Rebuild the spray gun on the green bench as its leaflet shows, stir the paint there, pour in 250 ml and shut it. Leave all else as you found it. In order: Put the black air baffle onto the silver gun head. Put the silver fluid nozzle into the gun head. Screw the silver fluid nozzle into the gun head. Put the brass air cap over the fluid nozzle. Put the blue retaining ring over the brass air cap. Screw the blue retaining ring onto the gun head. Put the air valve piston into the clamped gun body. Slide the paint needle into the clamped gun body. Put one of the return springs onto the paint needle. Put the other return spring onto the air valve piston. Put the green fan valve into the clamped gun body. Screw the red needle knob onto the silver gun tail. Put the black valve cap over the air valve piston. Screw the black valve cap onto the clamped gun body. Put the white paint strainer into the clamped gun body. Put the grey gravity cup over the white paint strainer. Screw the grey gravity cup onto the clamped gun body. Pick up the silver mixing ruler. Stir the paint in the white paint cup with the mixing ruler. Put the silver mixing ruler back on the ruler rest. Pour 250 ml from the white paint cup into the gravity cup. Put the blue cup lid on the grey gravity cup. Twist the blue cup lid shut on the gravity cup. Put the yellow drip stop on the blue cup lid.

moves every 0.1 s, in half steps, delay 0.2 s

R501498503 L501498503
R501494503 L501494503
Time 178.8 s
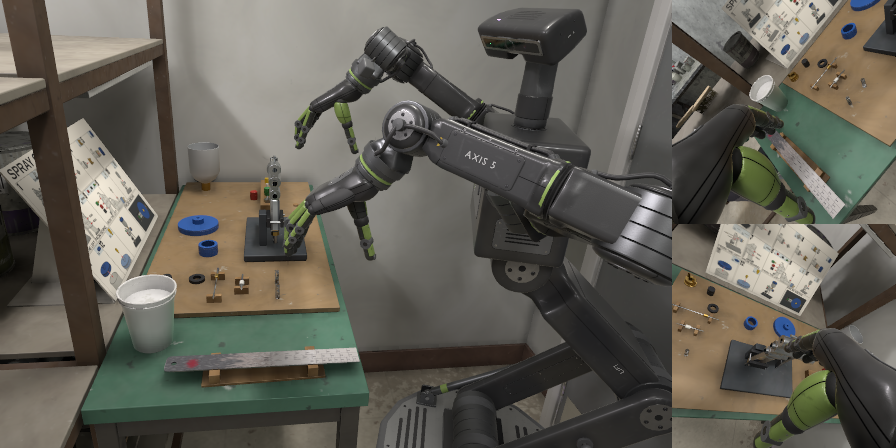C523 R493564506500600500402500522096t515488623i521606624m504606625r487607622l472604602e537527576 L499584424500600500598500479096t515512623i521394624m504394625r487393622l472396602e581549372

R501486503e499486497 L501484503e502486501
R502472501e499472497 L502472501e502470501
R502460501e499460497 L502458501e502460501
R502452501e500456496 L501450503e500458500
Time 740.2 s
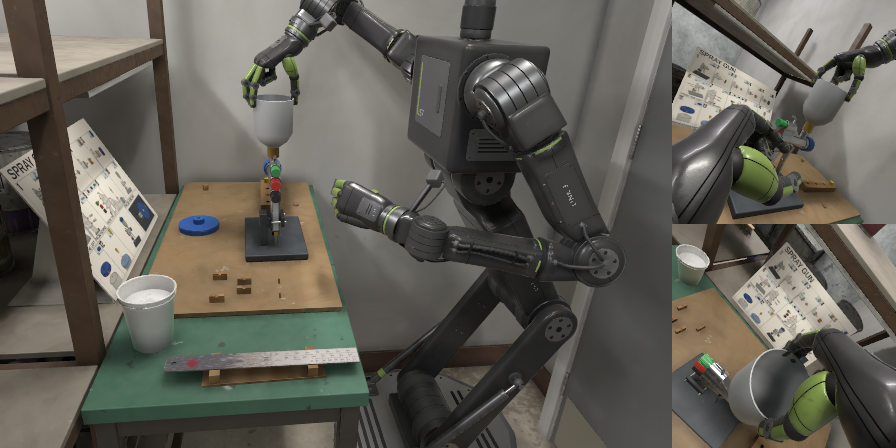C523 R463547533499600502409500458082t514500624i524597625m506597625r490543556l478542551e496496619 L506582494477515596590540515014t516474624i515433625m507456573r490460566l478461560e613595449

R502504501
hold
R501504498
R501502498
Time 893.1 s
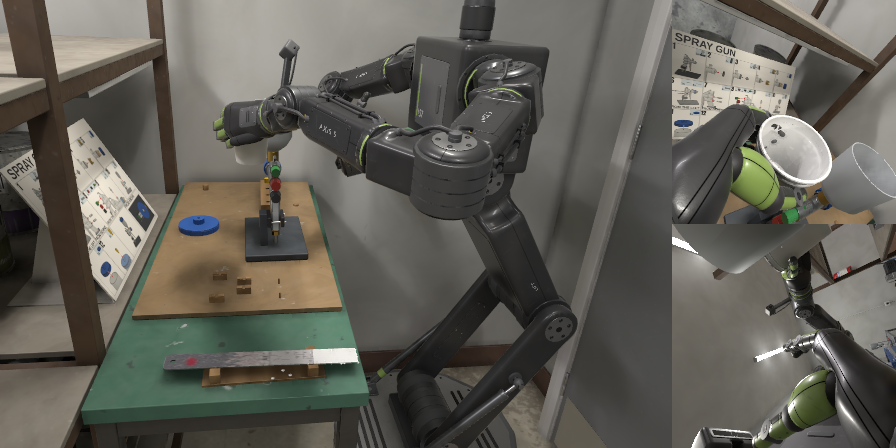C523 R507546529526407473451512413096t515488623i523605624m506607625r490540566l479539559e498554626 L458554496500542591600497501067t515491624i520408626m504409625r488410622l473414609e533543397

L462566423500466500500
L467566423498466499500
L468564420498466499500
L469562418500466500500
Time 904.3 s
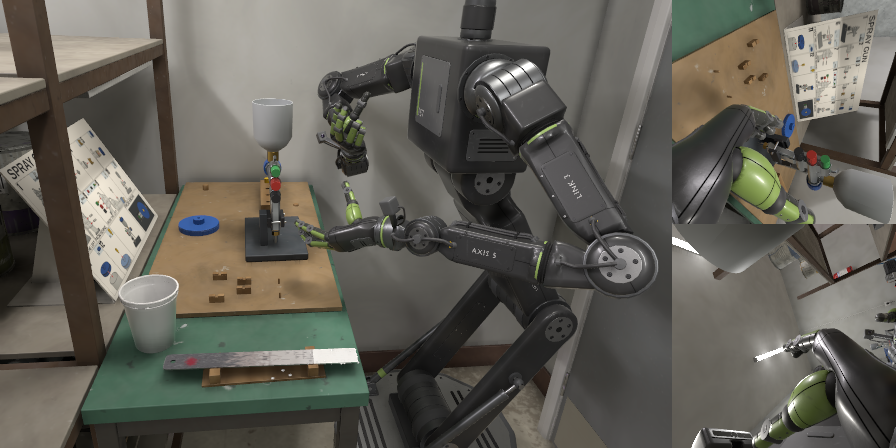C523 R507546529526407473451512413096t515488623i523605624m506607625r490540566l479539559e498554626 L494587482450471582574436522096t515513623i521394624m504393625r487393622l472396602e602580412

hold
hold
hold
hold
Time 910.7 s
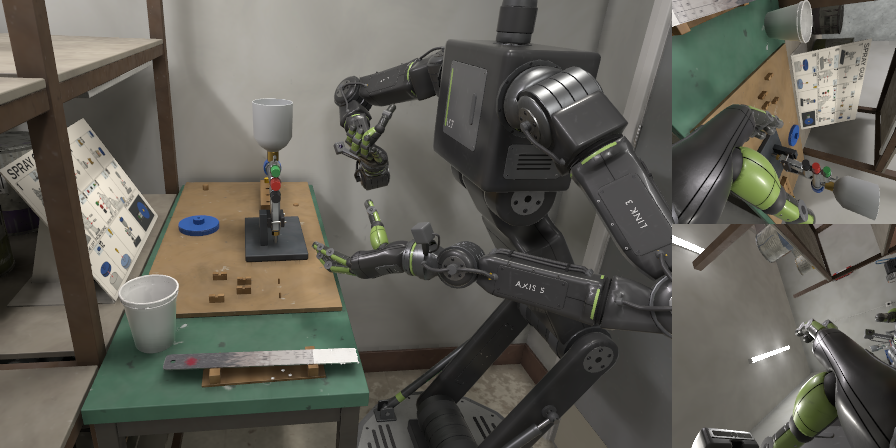C523 R518546504526407472450512414096t516464607i521629607m504630608r487631604l470623585e510554601 L504587457452470582574436521096t515513623i521394624m504393625r487393622l472396602e611580386

hold
hold
hold
hold
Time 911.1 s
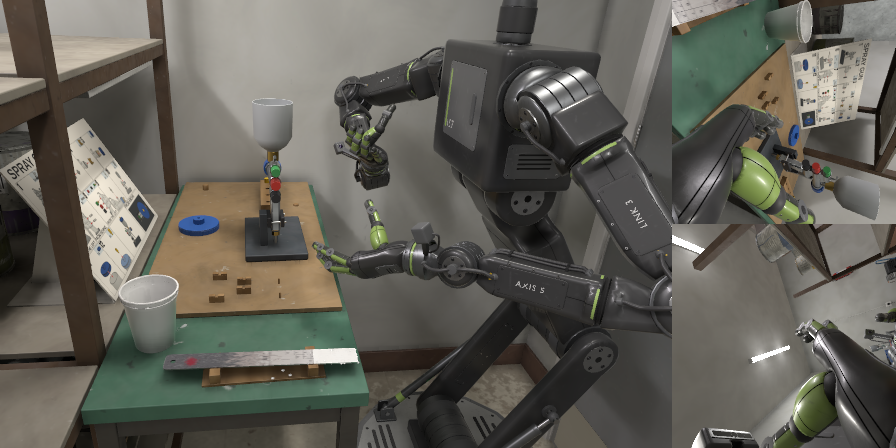C523 R518546504526407472450512414096t516464607i521629607m504630608r487631604l470623585e510554601 L504587457452470582574436521096t515513623i521394624m504393625r487393622l472396602e611580386

hold
hold
hold
hold
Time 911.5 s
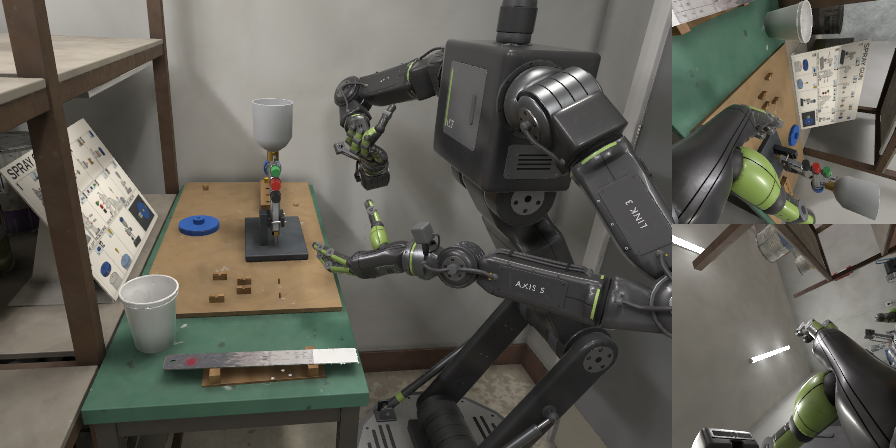C523 R518546504526407472450512414096t516464607i521629607m504630608r487631604l470623585e510554601 L504587457452470582574436521096t515513623i521394624m504393625r487393622l472396602e611580386

hold
hold
hold
hold
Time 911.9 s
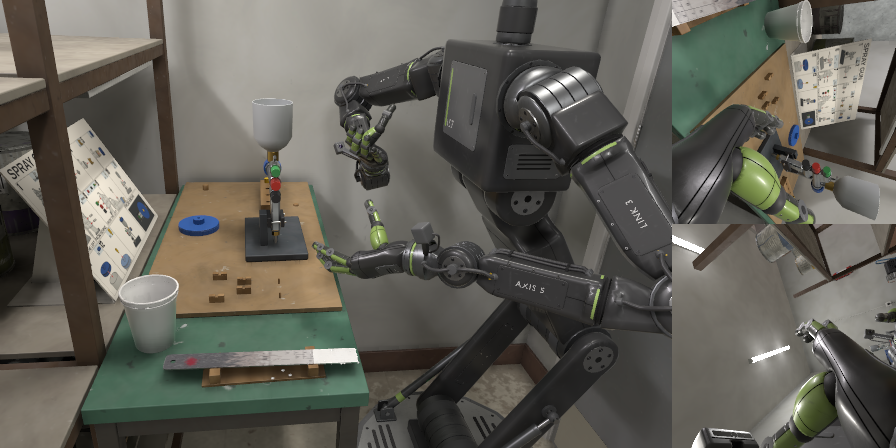C523 R518546504526407472450512414096t516464607i521629607m504630608r487631604l470623585e510554601 L504587457452470582574436521096t515513623i521394624m504393625r487393622l472396602e611580386

hold
hold
hold
hold
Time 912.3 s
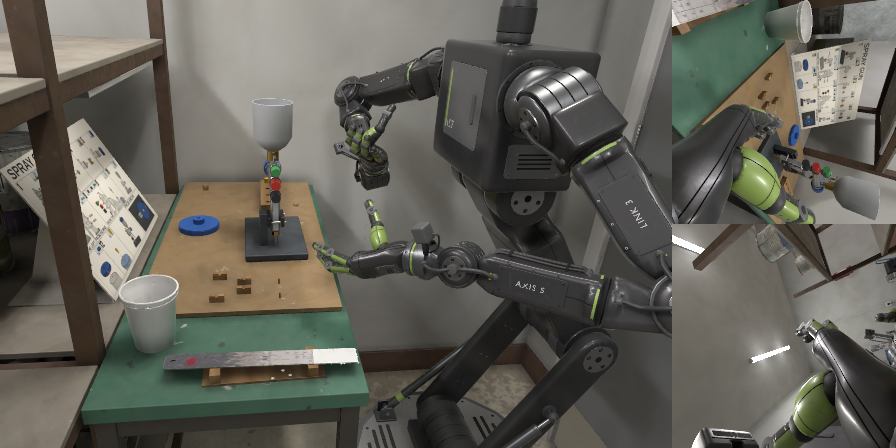C523 R518546504526407472450512414096t516464607i521629607m504630608r487631604l470623585e510554601 L504587457452470582574436521096t515513623i521394624m504393625r487393622l472396602e611580386

hold
hold
hold
hold
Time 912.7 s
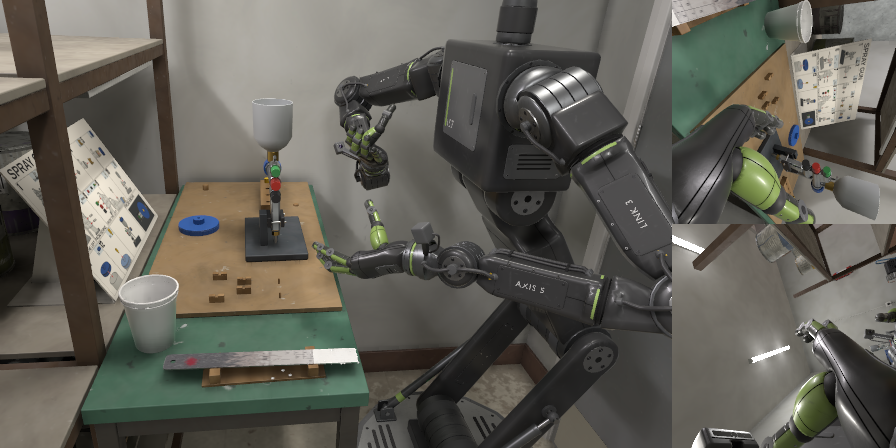C523 R518546504526407472450512414096t516464607i521629607m504630608r487631604l470623585e510554601 L504587457452470582574436521096t515513623i521394624m504393625r487393622l472396602e611580386

hold
hold
hold
hold
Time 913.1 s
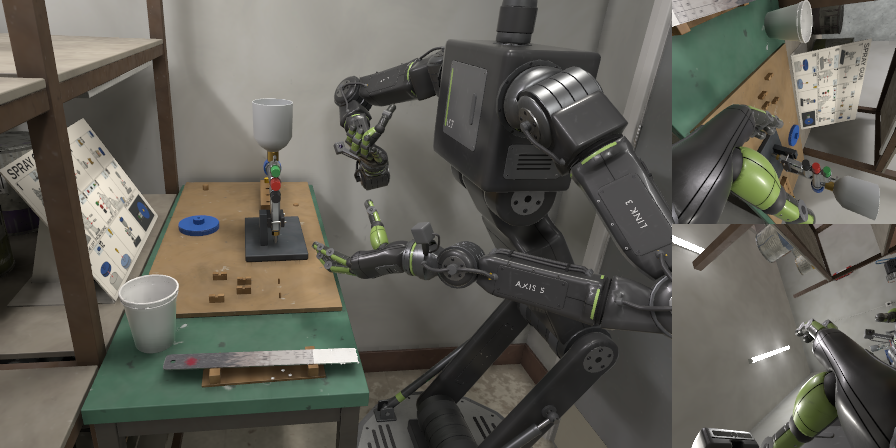C523 R518546504526407472450512414096t516464607i521629607m504630608r487631604l470623585e510554601 L504587457452470582574436521096t515513623i521394624m504393625r487393622l472396602e611580386

hold
hold
hold
hold
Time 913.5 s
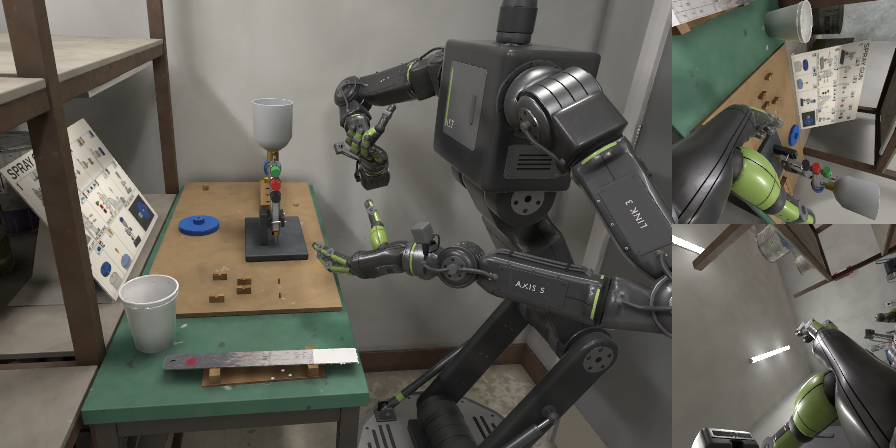C523 R518546504526407472450512414096t516464607i521629607m504630608r487631604l470623585e510554601 L504587457452470582574436521096t515513623i521394624m504393625r487393622l472396602e611580386

hold
hold
hold
hold
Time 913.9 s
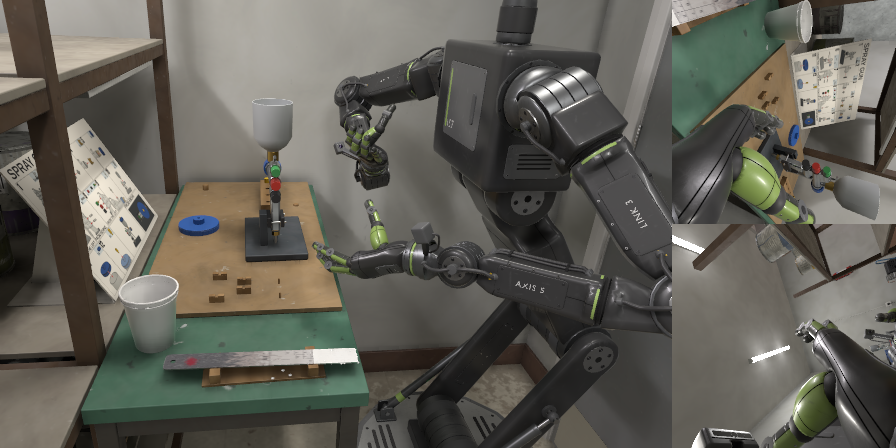C523 R518546504526407472450512414096t516464607i521629607m504630608r487631604l470623585e510554601 L504587457452470582574436521096t515513623i521394624m504393625r487393622l472396602e611580386

R496500518506506505500t500508507i500488510m500488510r500488510l502489511
R492504538513512511500t500512509e546474552
R485508566520516514500t500511508i500488509m500488509r500488509l501494506e575456573
R477512587522520518500t500508505m500495504r500495504l500497502
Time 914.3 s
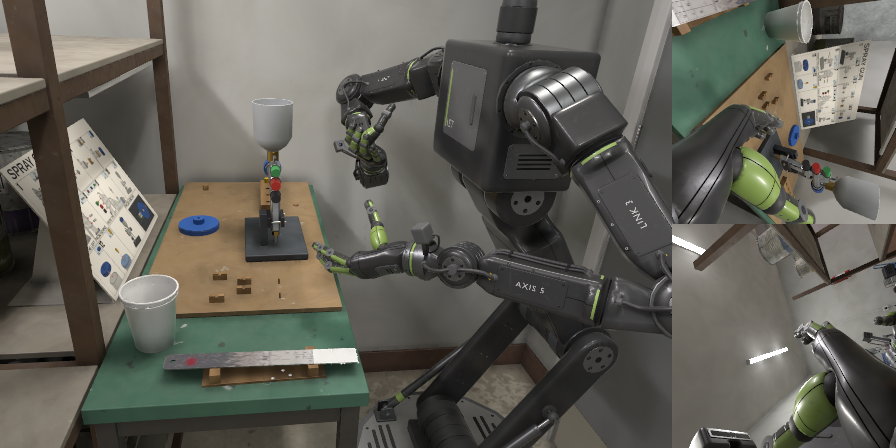C523 R517547506527409469447513416096t515468610i521624613m504624613r487625610l471617592e511553603 L504587457451470582574436520096t515513623i521394624m504393625r487393622l472396602e611580386

R472514602525522521500t500505503i500495503m500495503r500495503
R467516607528520525500t500504502m500497502r500496502
R462518604531520527500t500500501i500499500m500499500
R458518602532520529500t500498498i500496501m500497501r500499501
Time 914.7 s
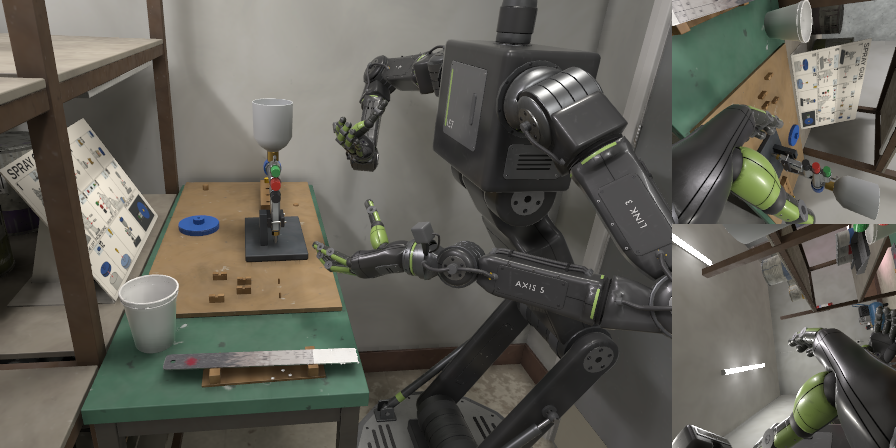C523 R513550525533421449433519428096t516478618i521614619m504615620r487616616l472609599e530541619 L504587457452470582574436521096t515513623i521394624m504393625r487393622l472396602e611580386

R455520596533520532500t500498499i500500501m500499500
R452520588534518535500t499502500i500502499m500501500
R451520576536516536500t500508503i500499500m500499500
R449520566536514536500t500502501i500499500m500501500
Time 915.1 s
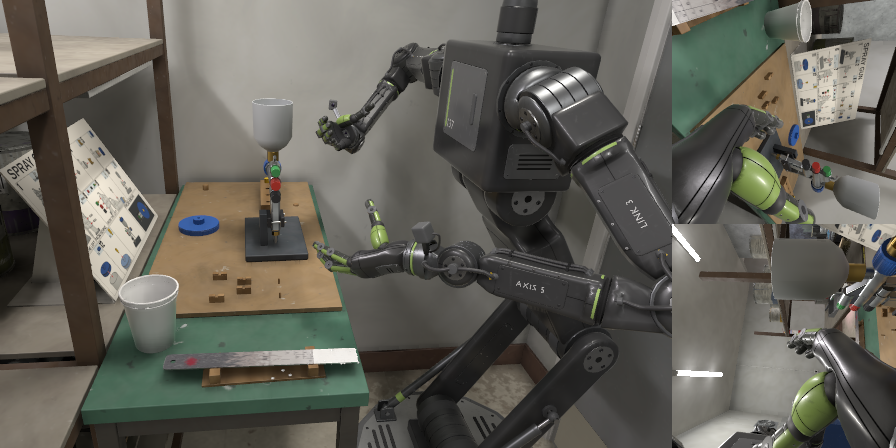C523 R504556545539445426419518444096t515478617i521613620m504613621r487614617l473608599e551532626 L505587457452470582574436521096t515513623i521394624m504393625r487393622l472396602e611580386

R448520555536512536500t500503501i500497502m500499500
R447520545536510536500t500497499i500501500m500501500
R446520536538508537500t500503501m500499500
R445520526538504537500t500498500m500501501
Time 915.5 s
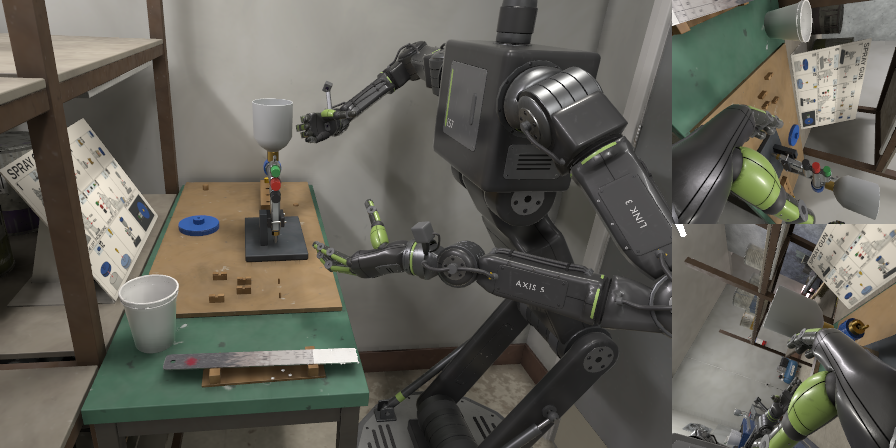C523 R494561558542474413411510455096t515482619i521612620m504613621r487614617l473608599e555531627 L504587458452470582574436521096t515513623i521394624m504393625r487393622l472396602e611580386

R444522519538502537500
R440524513540500537500
R439524506539498539500
R438526498538494537500
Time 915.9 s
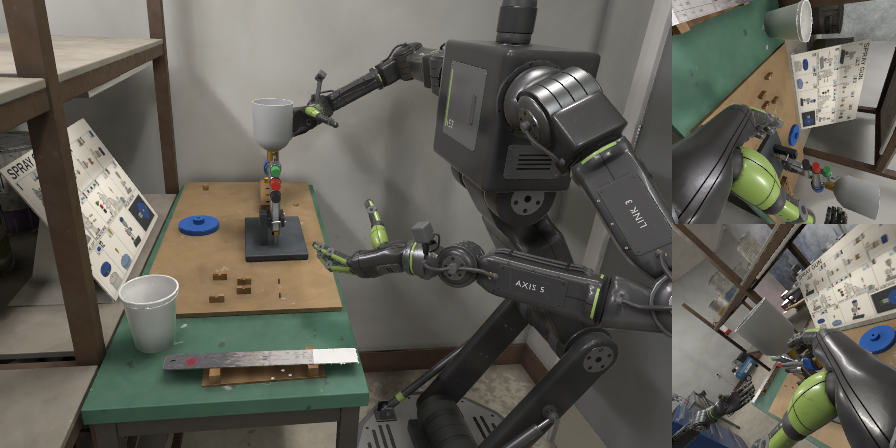C523 R481568565540515410409496459096t515481619i521613620m504614622r487614617l473608599e550531626 L504587458451470582574436521096t515513623i521394624m504393625r487393622l472396602e611580386

R436528493539492535500
R435530488538492537500
R433532482538490537500e441496480 Le499500502
R431534477539486535500
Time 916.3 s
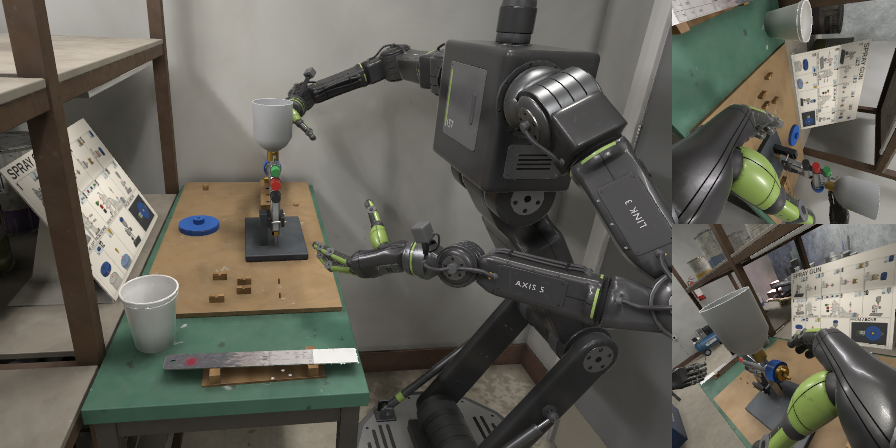C523 R467575565535550421414484452096t515481619i521613620m504614622r487614617l473608599e540532624 L504587458451470582574436521096t515513623i521394624m504393625r487393622l472396602e611580386

R428536473540484533500
R427542468540482533500
R424542465540480533500
R424544460539478530500
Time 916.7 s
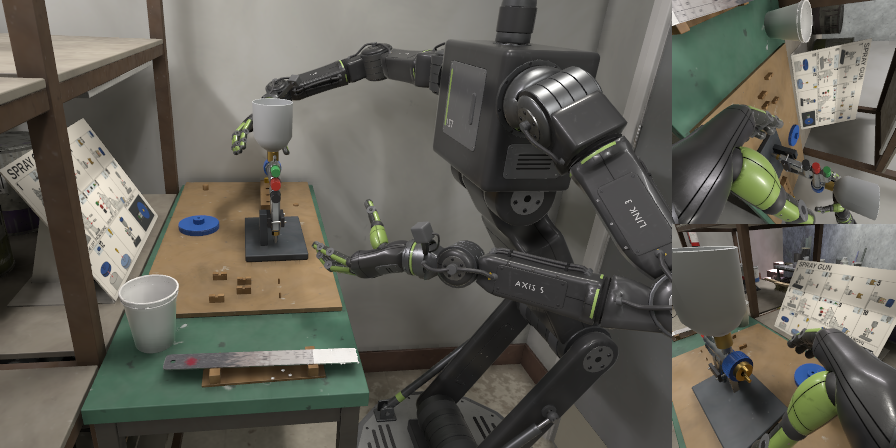C523 R451585562527577442425479437096t515481619i521613620m504614622r487614617l473608599e526532618 L504587457451470582574436521096t515513623i521394624m504393625r487393622l472396602e611580387

R423548457537476529500
R423554453537474529500
R423556448536474527500
R428556447533474523500
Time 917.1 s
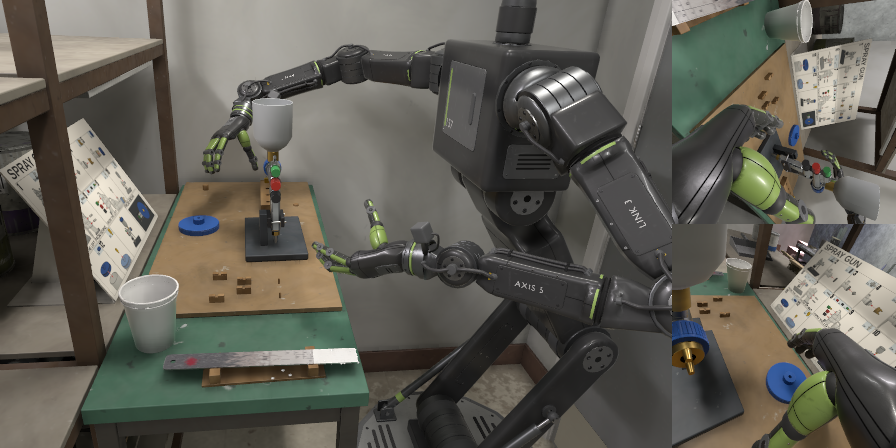C523 R433596554515594470442484420096t515481619i521613620m504614622r487614617l473608599e509533606 L504587457451470582574436521096t515513623i521394624m504393625r487393622l472396602e611580387

R443552449529476519500
R458546455524480514500
R473534464517488511500
R485524472510492507500
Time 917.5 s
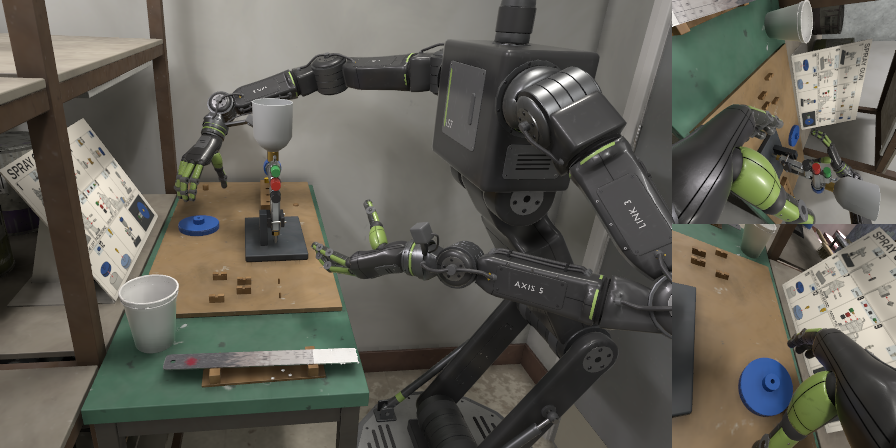C523 R418608544504600494460496408096t515481619i521613620m504614622r487614617l473608599e494538586 L504587457451470582574436521096t515513623i521394624m504393625r487393622l472396602e611580387

R494512486
hold
hold
hold
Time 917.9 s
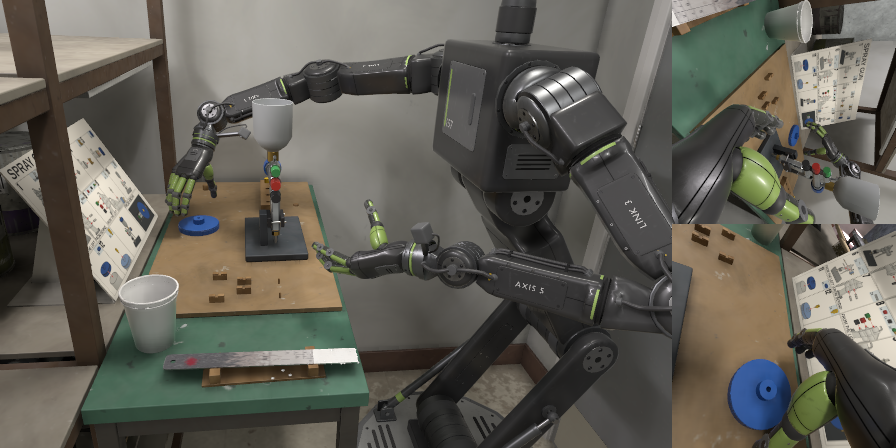C523 R415613539500600501465501406096t515481619i521613620m504614622r487614617l473608599e490541576 L504587457451470582574436521096t515513623i521394624m504393625r487393622l472396602e611580387

hold
hold
R503496499
hold
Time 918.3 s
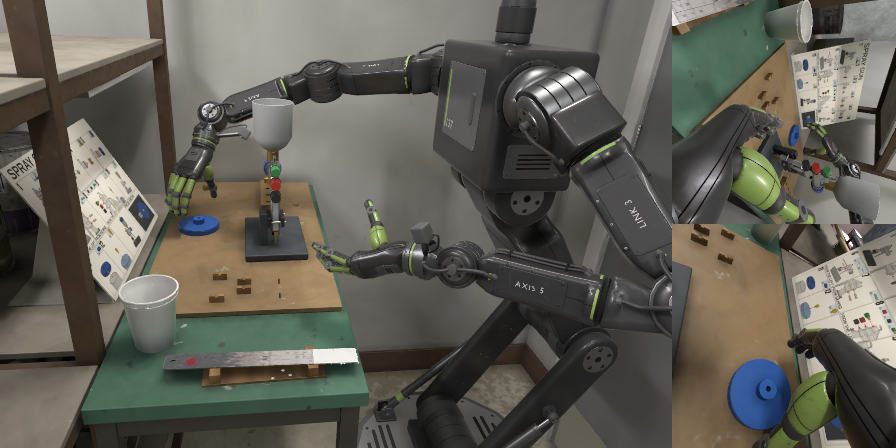C523 R415613539500600500465500406096t515481619i521613620m504614622r487614617l473608599e490541576 L504587457451470582574436521096t515513623i521394624m504393625r487393622l472396602e611580387

hold
hold
hold
hold
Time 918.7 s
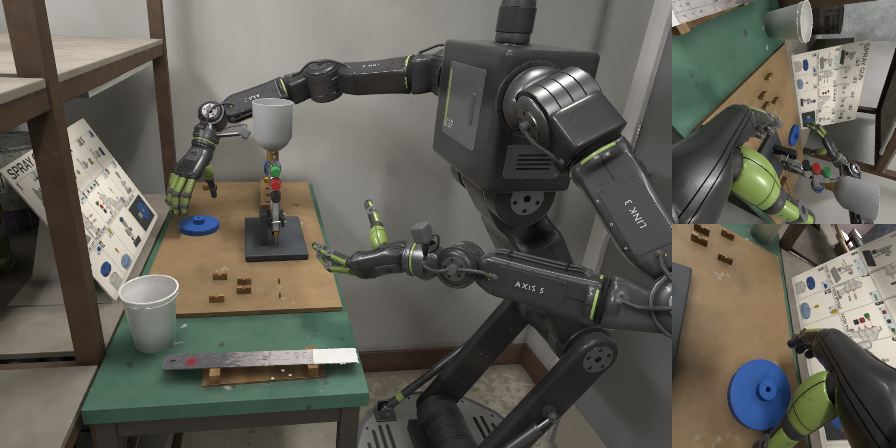C523 R415613539500600500465500406096t515481619i521613620m504614622r487614617l473608599e490541576 L504587457451470582574436521096t515513623i521394624m504393625r487393622l472396602e611580387

hold
hold
hold
hold
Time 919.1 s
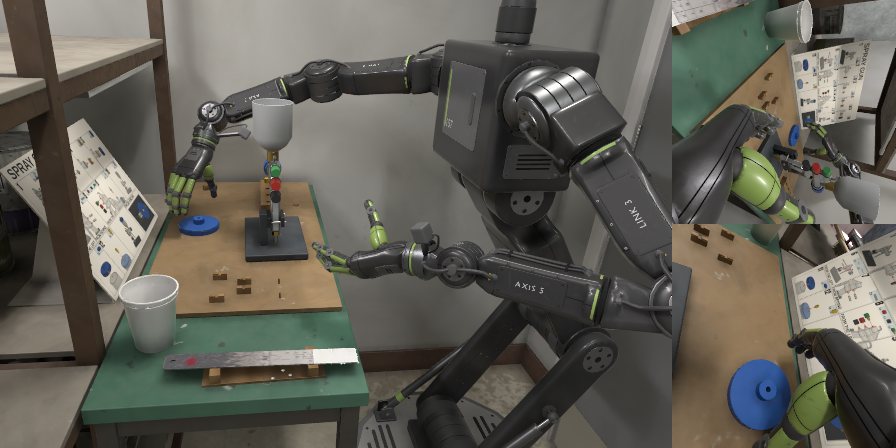C523 R415613539500600500465500406096t515481619i521613620m504614622r487614617l473608599e490541576 L504587457451470582574436521096t515513623i521394624m504393625r487393622l472396602e611580387

hold
hold
hold
hold
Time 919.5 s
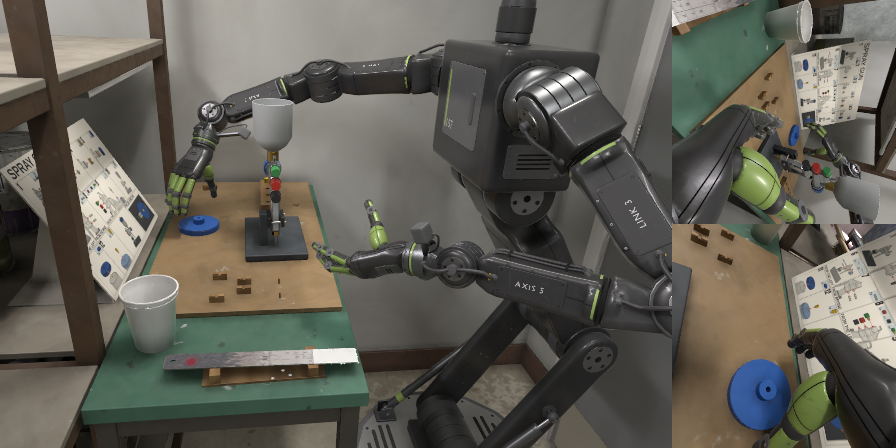C523 R415613539500600500465500406096t515481619i521613620m504614622r487614617l473608599e490541576 L504587457451470582574436521096t515513623i521394624m504393625r487393622l472396602e611580387

hold
hold
hold
hold
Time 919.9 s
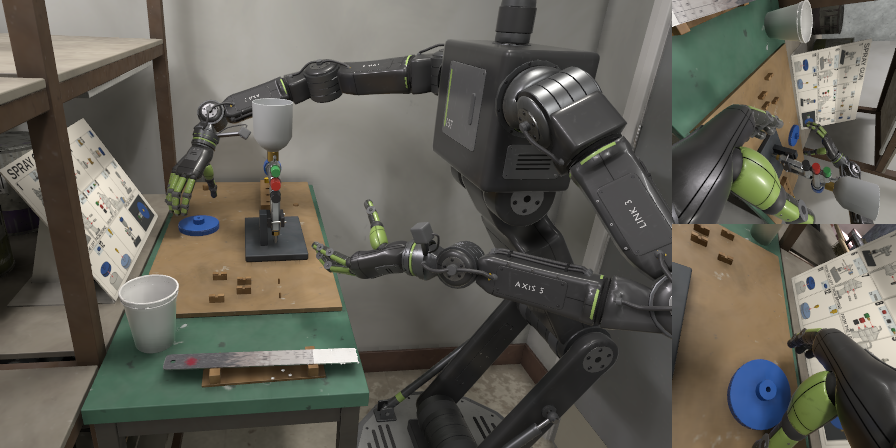C523 R415613539500600500465500406096t515481619i521613620m504614622r487614617l473608599e490541576 L504587457451470582574436521096t515513623i521394624m504393625r487393622l472396602e611580387

hold
hold
hold
hold
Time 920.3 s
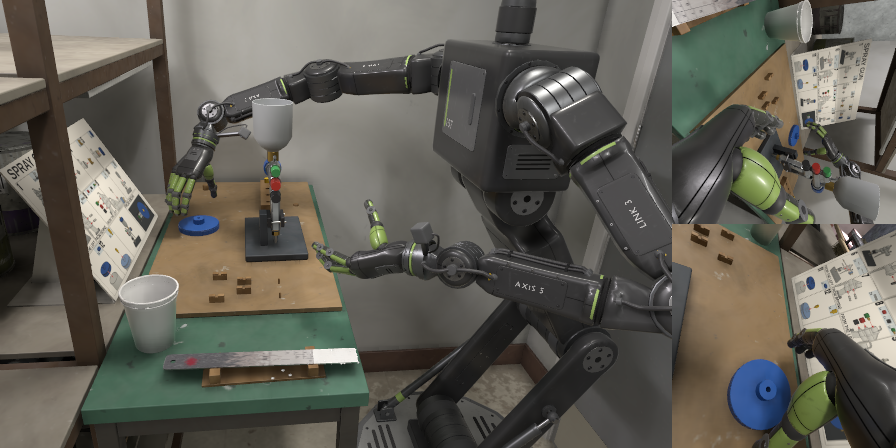C523 R415613539500600500465500406096t515481619i521613620m504614622r487614617l473608599e490541576 L504587457451470582574436521096t515513623i521394624m504393625r487393622l472396602e611580387

hold
hold
hold
hold
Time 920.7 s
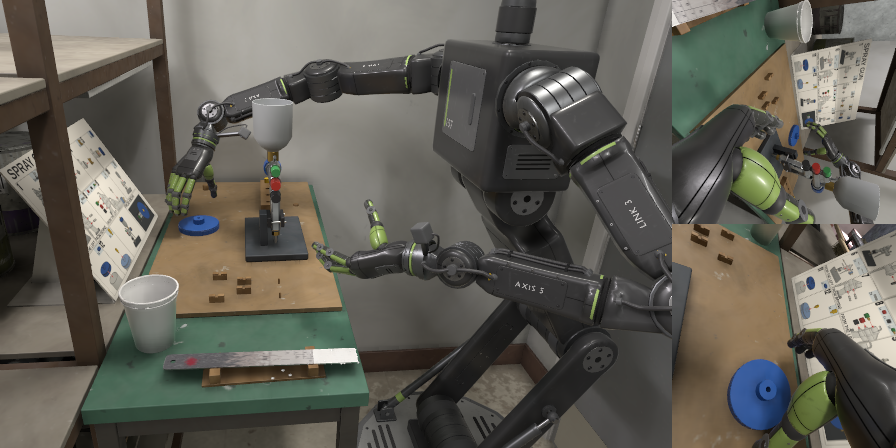C523 R415613539500600500465500406096t515481619i521613620m504614622r487614617l473608599e490541576 L504587457451470582574436521096t515513623i521394624m504393625r487393622l472396602e611580387

hold
hold
hold
hold
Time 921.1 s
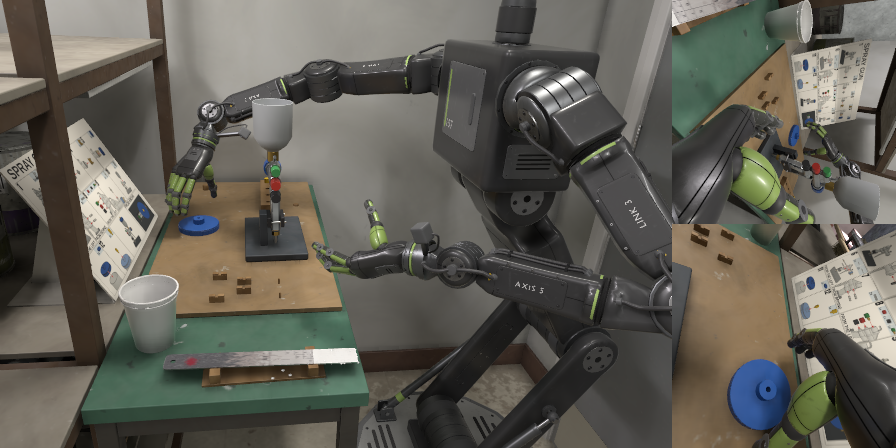C523 R415613539500600500465500406096t515481619i521613620m504614622r487614617l473608599e490541576 L504587457451470582574436521096t515513623i521394624m504393625r487393622l472396602e611580387

hold
hold
hold
hold
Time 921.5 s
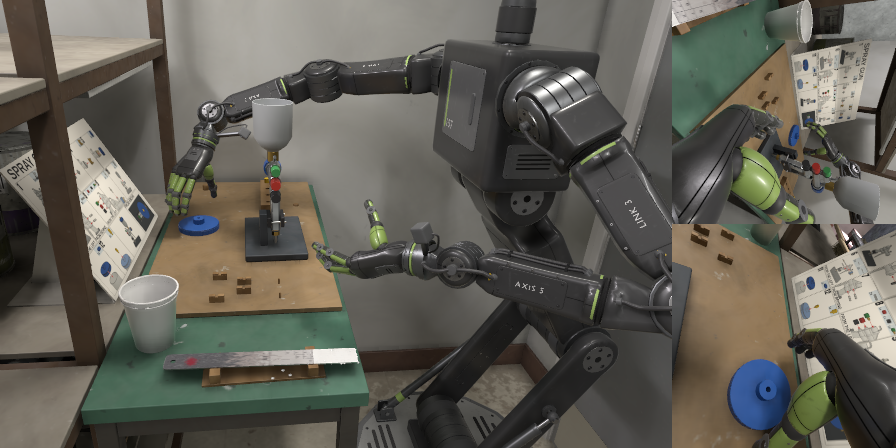C523 R415613539500600500465500406096t515481619i521613620m504614622r487614617l473608599e490541576 L504587457451470582574436521096t515513623i521394624m504393625r487393622l472396602e611580387

hold
hold
hold
hold
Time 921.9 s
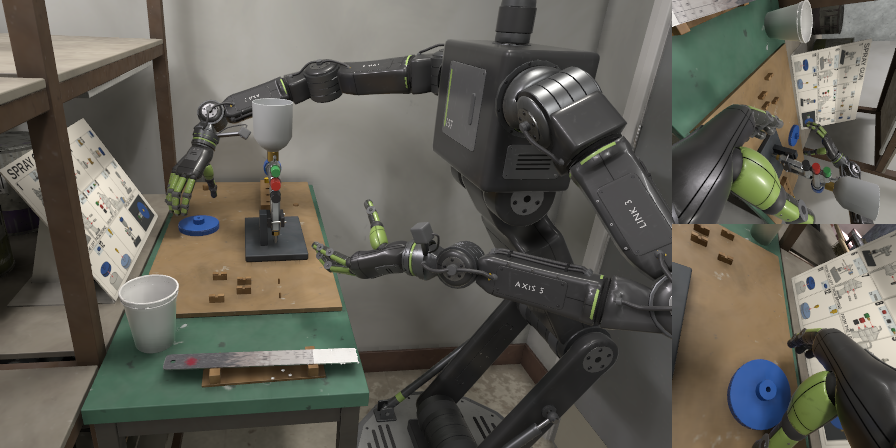C523 R415613539500600500465500406096t515481619i521613620m504614622r487614617l473608599e490541576 L504587457451470582574436521096t515513623i521394624m504393625r487393622l472396602e611580387

hold
hold
hold
hold
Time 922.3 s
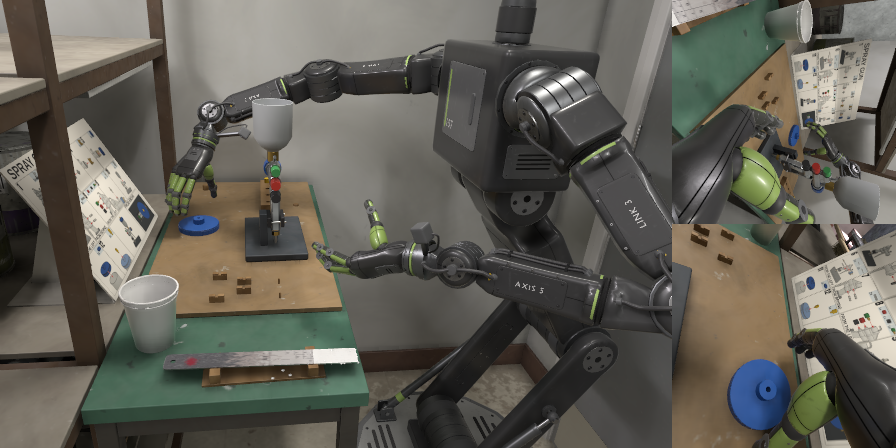C523 R415613539500600500465500406096t515481619i521613620m504614622r487614617l473608599e490541576 L504587457451470582574436521096t515513623i521394624m504393625r487393622l472396602e611580387

hold
hold
hold
hold
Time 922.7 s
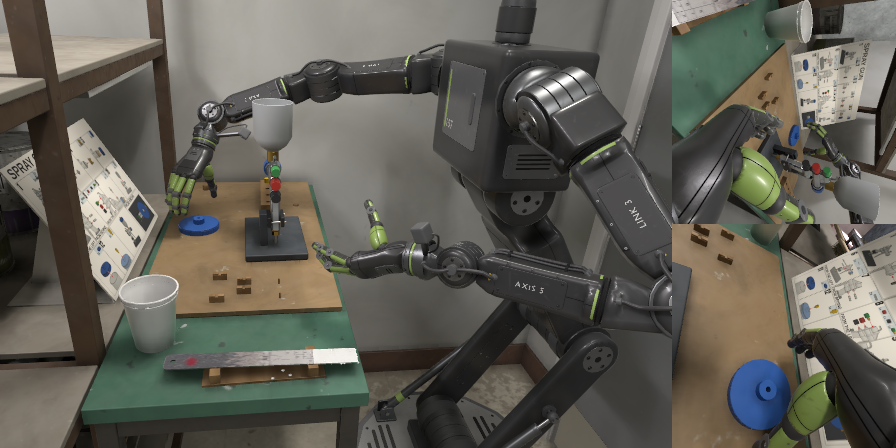C523 R415613539500600500465500406096t515481619i521613620m504614622r487614617l473608599e490541576 L504587457451470582574436521096t515513623i521394624m504393625r487393622l472396602e611580387

hold
hold
hold
hold
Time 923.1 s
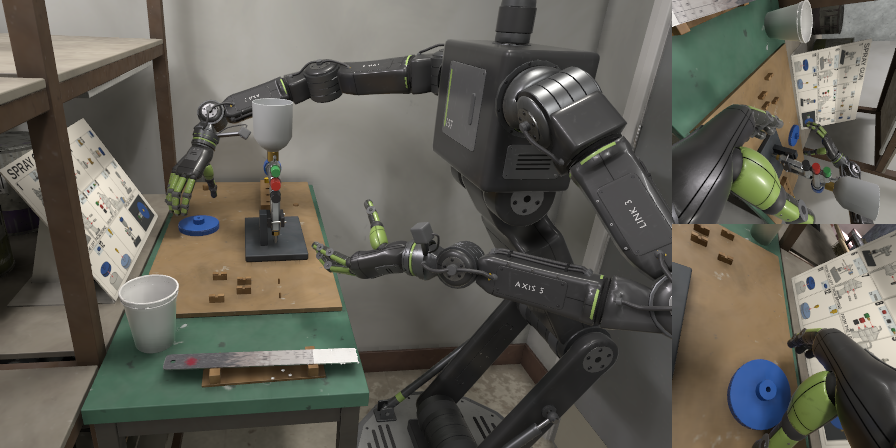C523 R415613539500600500465500406096t515481619i521613620m504614622r487614617l473608599e490541576 L504587457451470582574436521096t515513623i521394624m504393625r487393622l472396602e611580387

hold
hold
hold
hold
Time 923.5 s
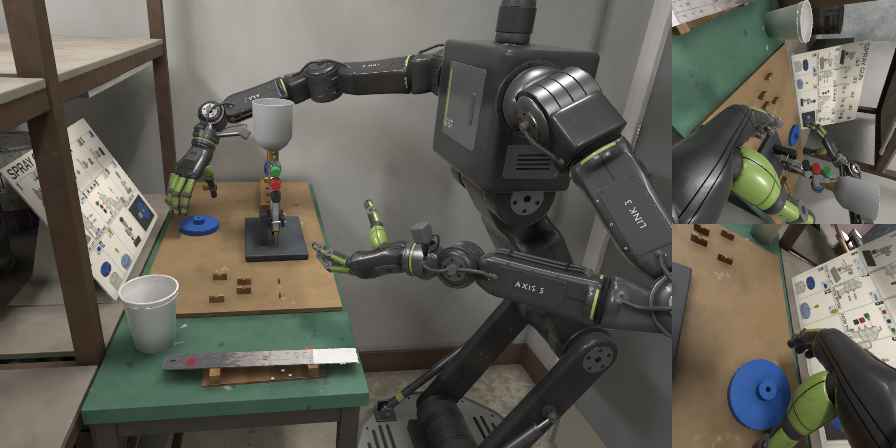C523 R415613539500600500465500406096t515481619i521613620m504614622r487614617l473608599e490541576 L504587457451470582574436521096t515513623i521394624m504393625r487393622l472396602e611580387

hold
hold
hold
hold
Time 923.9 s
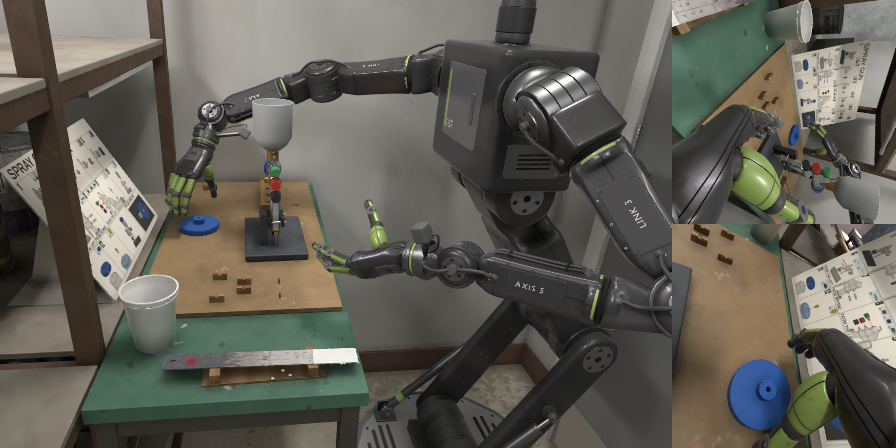C523 R415613539500600500465500406096t515481619i521613620m504614622r487614617l473608599e490541576 L504587457451470582574436521096t515513623i521394624m504393625r487393622l472396602e611580387

R504510497
R504524496501500498500
R503536495
R503540495501498498500
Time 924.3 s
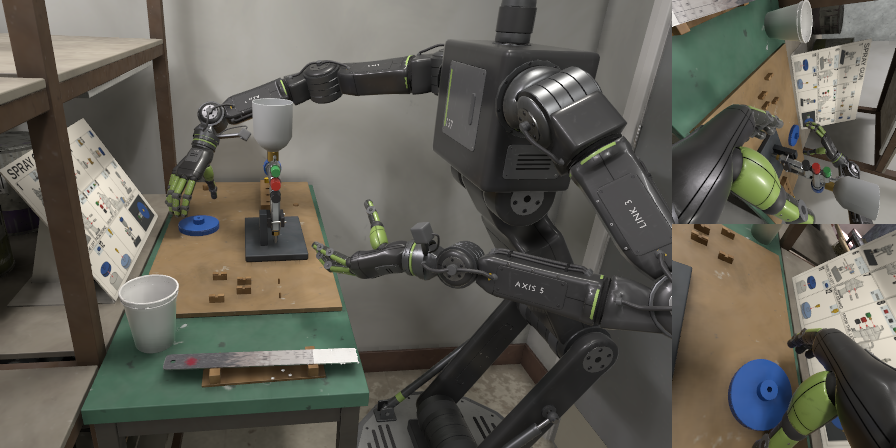C523 R415614539500600500465500406096t515481619i521613620m504614622r487614617l473608599e490541576 L504587457451470582574436521096t515513623i521394624m504393625r487393622l472396602e611580387

R504538497
R503530499
R502522501
R504518502
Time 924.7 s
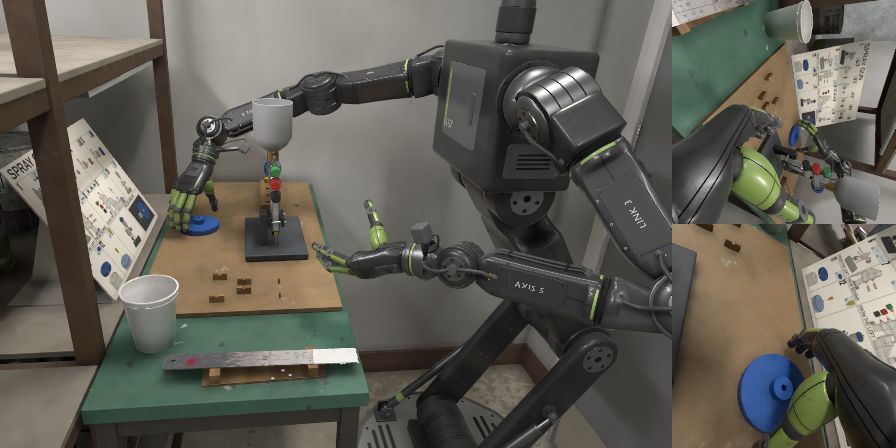C523 R415623538502600501466502406096t515481619i521613620m504614622r487614617l473608599e489548570 L504587457451470582574436521096t515513623i521394624m504393625r487393622l472396602e611580387

hold
R503502499
hold
hold
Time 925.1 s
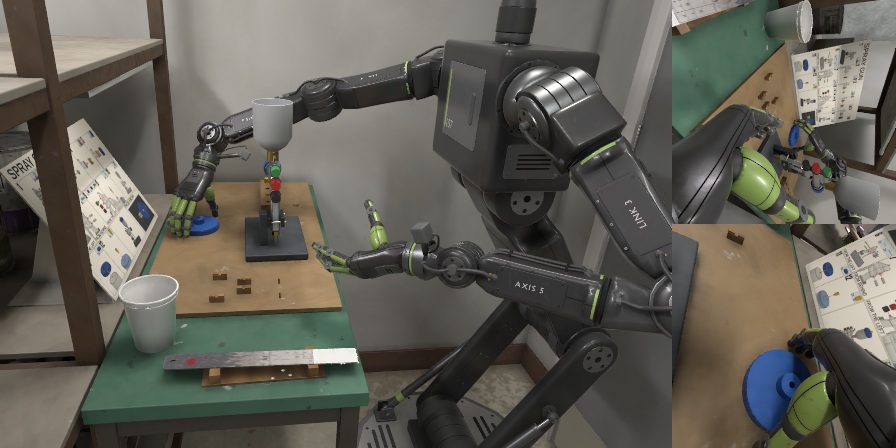C523 R415626538501600501466501406096t515481619i521613620m504614622r487614617l473608599e489551567 L504587457451470582574436521096t515513623i521394624m504393625r487393622l472396602e611580387

hold
hold
hold
hold
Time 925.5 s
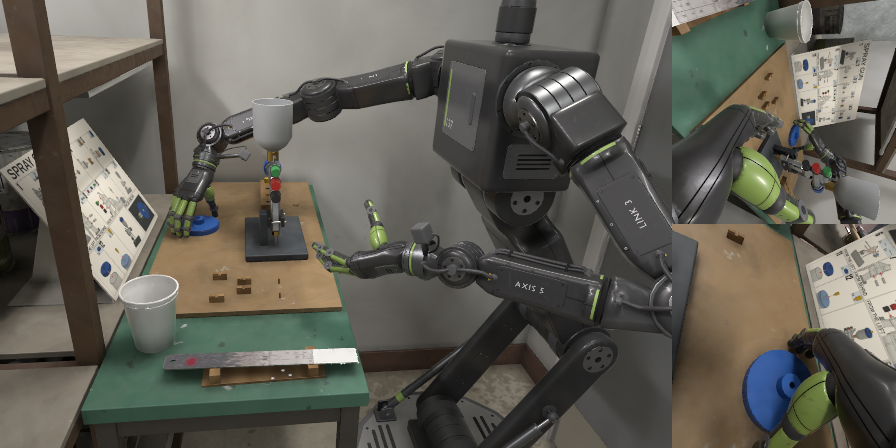C523 R415626538501600501466501406096t515481619i521613620m504614622r487614617l473608599e489551566 L504587457451470582574436521096t515513623i521394624m504393625r487393622l472396602e611580387

hold
hold
hold
hold
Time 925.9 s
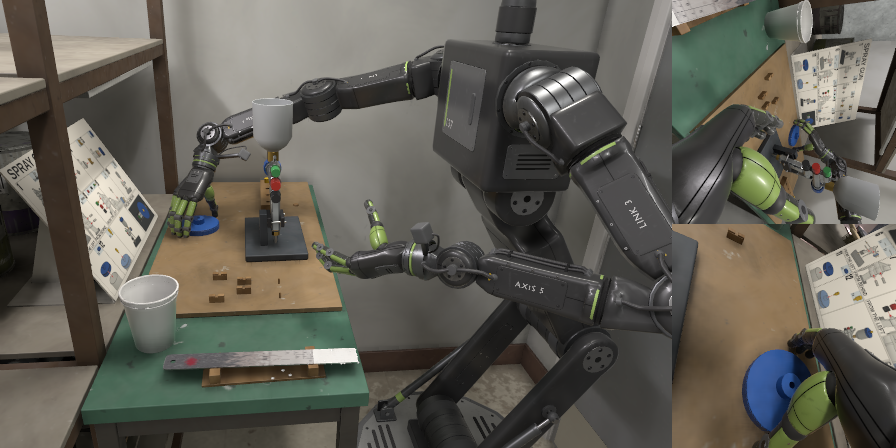C523 R415626538501600501466501406096t515481619i521613620m504614622r487614617l473608599e489551566 L504587457451470582574436521096t515513623i521394624m504393625r487393622l472396602e611580387

hold
hold
hold
hold
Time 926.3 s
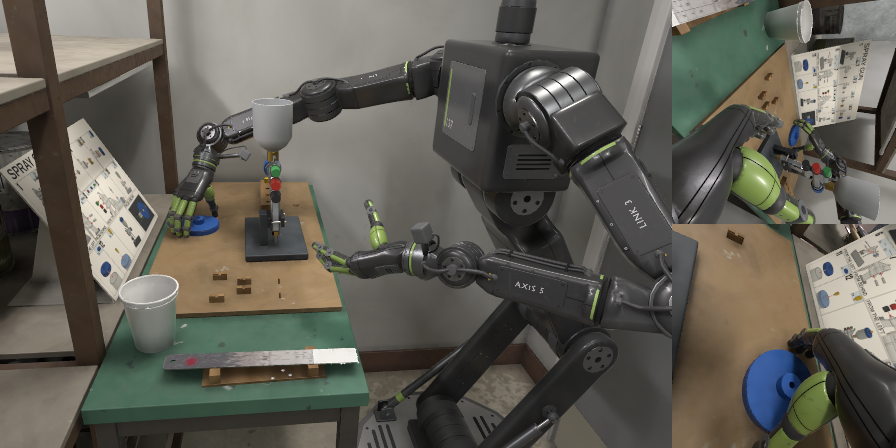C523 R415626538501600501466501406096t515481619i521613620m504614622r487614617l473608599e489551566 L504587457451470582574436521096t515513623i521394624m504393625r487393622l472396602e611580387

hold
hold
hold
hold
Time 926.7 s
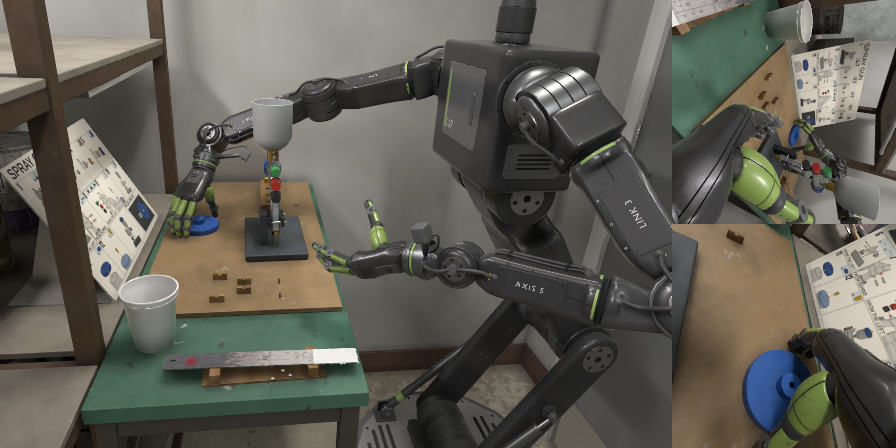C523 R415626538501600501466501406096t515481619i521613620m504614622r487614617l473608599e489551566 L504587457451470582574436521096t515513623i521394624m504393625r487393622l472396602e611580387

hold
hold
hold
hold
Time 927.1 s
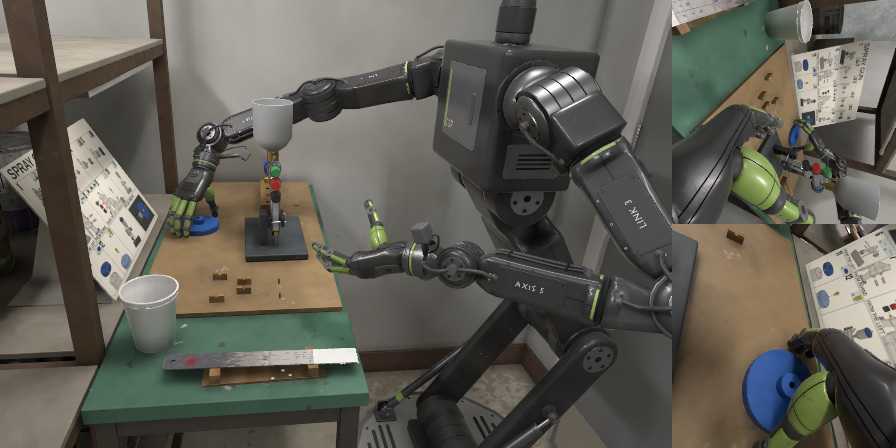C523 R415626538501600501466501406096t515481619i521613620m504614622r487614617l473608599e489551566 L504587457451470582574436521096t515513623i521394624m504393625r487393622l472396602e611580387

hold
hold
hold
hold
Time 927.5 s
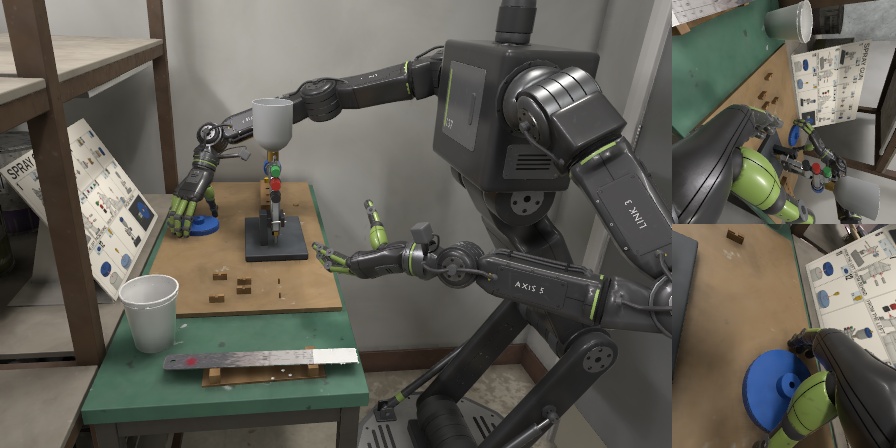C523 R415626538501600501466501406096t515481619i521613620m504614622r487614617l473608599e489551566 L504587457451470582574436521096t515513623i521394624m504393625r487393622l472396602e611580387

hold
hold
hold
hold
